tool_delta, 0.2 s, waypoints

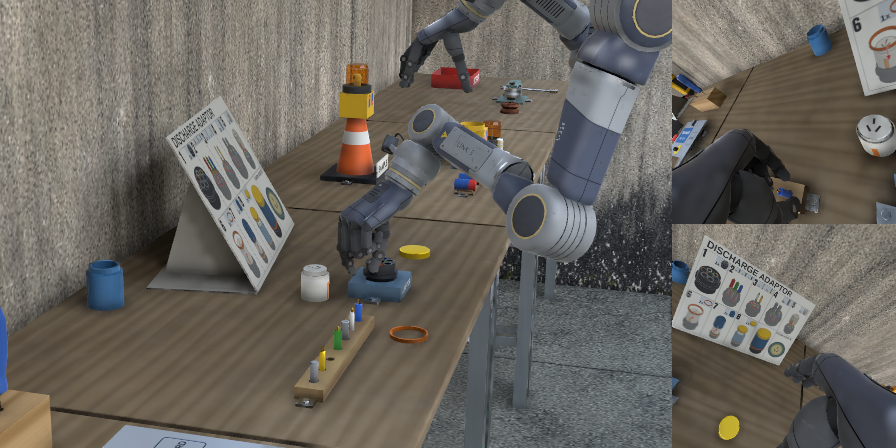R 182 303 1982, 0 100 0, -90 0 43, 96, tips 15 -12 123, 21 106 124, 4 106 125, -13 107 122, -28 104 102. L 50 541 1662, 0 100 1, 91 -1 41, 10, tips 15 -29 124, 15 -64 126, 7 -44 74, -10 -40 66, -22 -40 59. Base. Camera 1494, 0 27 96, 100 -1 0

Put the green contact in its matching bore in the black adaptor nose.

R500500500500500500500 L458466500501499500501t500499500i500500500m500500500r500500500l500500499 B500500500
